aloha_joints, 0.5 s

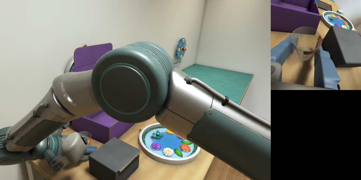R joints -22 60 71 -50 87 -42, 643 45 856, -7 -86 -51, -100 8 1, 53. Torso joints 110. Base. Camera 204 350 1292, 60 -71 -37, -75 -66 5
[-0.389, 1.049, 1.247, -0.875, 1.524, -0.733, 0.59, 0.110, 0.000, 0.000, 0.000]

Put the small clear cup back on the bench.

[-0.389, 1.049, 1.246, -0.875, 1.526, -0.734, 0.89, 0.110, 0.000, 0.000, 0.000]
